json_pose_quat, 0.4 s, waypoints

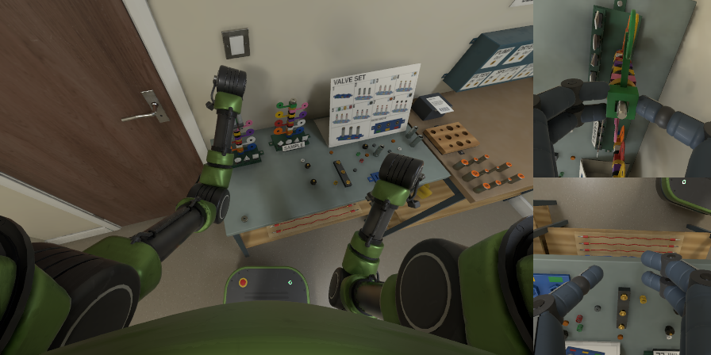R 384 -391 914, 0 0 -100, -38 93 0, 38, tips 0 -28 145, 12 27 147, -12 27 147. L 674 122 975, 0 1 -100, 93 35 0, 21, tips 0 19 129, 12 -19 130, -12 -19 130. Base. Head 0 60. Camera 100 -1 1551, 50 0 -87, 0 -100 0
{"right": {"position": [0.384, -0.391, 0.914], "rotation": [0.000, 0.193, -0.981, 0.002], "gripper": 0.038, "thumb": [0.000, -0.028, 0.145], "index": [0.012, 0.027, 0.147], "middle": [-0.012, 0.027, 0.147]}, "left": {"position": [0.674, 0.122, 0.975], "rotation": [0.001, -0.568, -0.823, -0.002], "gripper": 0.021, "thumb": [0.000, 0.019, 0.129], "index": [0.012, -0.019, 0.130], "middle": [-0.012, -0.019, 0.130]}, "base": [0.000, 0.000, 0.000], "head": [-0.001, 1.047]}

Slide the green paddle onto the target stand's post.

{"right": {"position": [0.384, -0.344, 0.909], "rotation": [0.001, 0.277, -0.961, 0.001], "gripper": 0.036, "thumb": [0.000, -0.027, 0.145], "middle": [-0.012, 0.026, 0.147]}, "left": {"position": [0.673, 0.123, 0.979], "rotation": [0.002, -0.569, -0.823, -0.002], "gripper": 0.024, "thumb": [0.000, 0.021, 0.129], "index": [0.012, -0.021, 0.130], "middle": [-0.012, -0.021, 0.130]}}
